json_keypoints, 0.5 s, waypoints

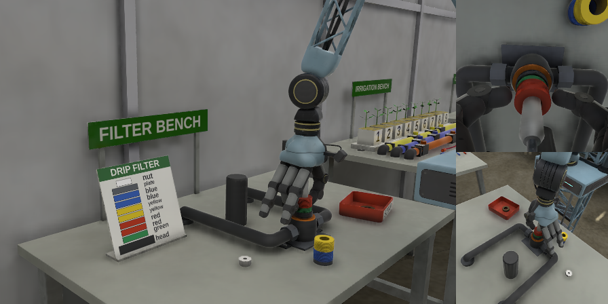R 441 231 86, 1 0 -100, -5 100 0, 50, tips 0 -37 159, 30 110 168, 0 36 161, -30 111 168. Camera -202 1107 448, 70 -68 -21, -69 -72 1
{"arm": {"points": [440.7, 231.1, 206.2, 443.1, 196.4, 86.2, 439.8, 266.0, 86.2], "thumb": [0.0, -37.2, 158.9], "index": [30.3, 110.0, 168.3], "middle": [0.0, 35.8, 161.2], "ring": [-30.3, 110.6, 168.3]}}

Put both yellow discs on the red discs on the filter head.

{"arm": {"points": [435.3, 233.3, 312.3, 437.7, 198.9, 192.3, 434.4, 268.1, 192.3], "thumb": [0.0, -36.9, 159.2], "index": [30.3, 124.1, 157.5], "middle": [0.0, 35.3, 161.0], "ring": [-30.3, 124.0, 157.3]}}
